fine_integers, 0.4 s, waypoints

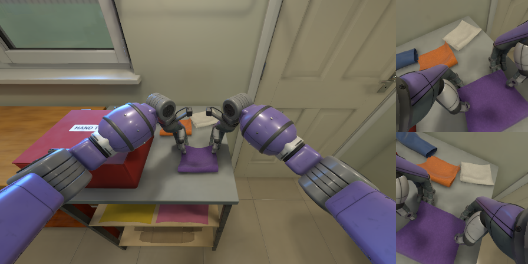R 575 -62 883, -40 23 -89, 91 1 -41, 31, tips 14 24 124, 21 70 126, 4 70 125, -12 70 122. L 574 54 883, -40 -23 -89, -91 0 41, 32, tips 15 -23 124, 21 -70 125, 4 -70 125, -13 -71 122. Base. Head 0 42. Camera 161 0 1344, 74 0 -67, 0 -100 0
57537,-6208,88283,-19330,-18529,1874,3113,1446,2384,12407,2115,7005,12556,376,6989,12518,-1240,7047,12178,57391,5401,88300,19389,-18499,-1856,3211,1485,-2335,12412,2133,-7050,12502,394,-7042,12505,-1264,-7084,12181,0,0,0,-9,7312

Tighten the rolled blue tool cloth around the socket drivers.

58664,-6215,88652,-19624,-18958,1235,3149,1459,2389,12412,2112,6976,12553,378,6967,12516,-1238,7073,12175,58515,5404,88701,19679,-18921,-1217,3269,1497,-2290,12415,2130,-7071,12500,397,-7066,12503,-1261,-7137,12177,-3,1,0,-10,7310
